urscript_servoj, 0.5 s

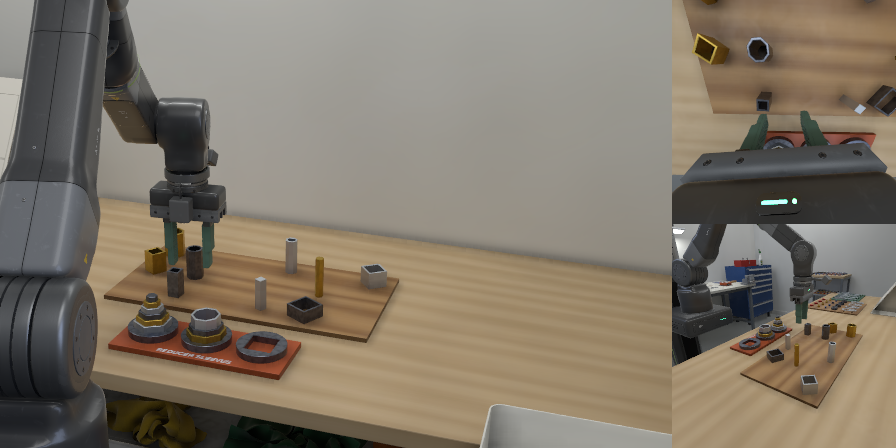R joints -15 48 78 0 54 9, 607 82 886, 0 0 -100, 11 -99 0, 47. Torso joints 461. Base. Camera -599 -496 1476, 90 25 -37, 28 -96 3
servoj([-0.2677, 0.8456, 1.3622, -0.0038, 0.9372, 0.1601])
rq_move(147)
set_torso([0.461])
set_base([0.000, 0.000, 0.0000])

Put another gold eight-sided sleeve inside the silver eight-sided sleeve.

servoj([-0.3290, 1.0584, 0.9115, -0.0043, 1.1684, 0.1292])
set_base([0.000, 0.000, -0.0001])
